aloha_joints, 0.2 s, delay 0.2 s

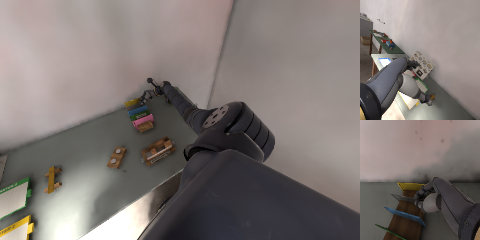R joints 32 31 10 49 66 -58 8, 655 -440 900, 26 74 -62, 87 -45 -18, 0, tips 15 37 124, 24 52 126, 6 52 126, -10 40 66, -21 39 60. L joints 2 38 69 141 79 -92 66, 360 400 1288, 66 -62 -43, -73 -66 -17, 96, tips 15 12 123, 21 -106 124, 4 -106 125, -13 -107 122, -28 -104 102. Torso joints 785. Base. Head -57 52. Camera 91 -63 1490, 34 -52 -78, -84 -54 0
[0.031, 0.667, 1.198, 2.456, 1.381, -1.609, 1.147, 1.00, 0.015, 0.012, 0.123, 0.021, -0.106, 0.124, 0.004, -0.106, 0.125, -0.013, -0.107, 0.122, -0.028, -0.104, 0.102, 0.555, 0.544, 0.172, 0.851, 1.160, -1.014, 0.145, 0.00, 0.015, 0.037, 0.124, 0.024, 0.052, 0.126, 0.006, 0.052, 0.126, -0.010, 0.040, 0.066, -0.021, 0.039, 0.060, 0.785, 0.000, 0.000, 0.000, -0.998, 0.902]

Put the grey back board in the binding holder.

[0.031, 0.667, 1.200, 2.457, 1.383, -1.609, 1.147, 1.00, 0.015, 0.012, 0.123, 0.021, -0.106, 0.124, 0.004, -0.106, 0.125, -0.013, -0.107, 0.122, -0.028, -0.104, 0.102, 0.553, 0.561, 0.178, 0.865, 1.165, -1.035, 0.155, 0.00, 0.016, 0.048, 0.120, 0.023, 0.047, 0.124, 0.006, 0.047, 0.123, -0.010, 0.040, 0.061, -0.021, 0.039, 0.057, 0.785, 0.000, 0.000, 0.000, -0.996, 0.901]
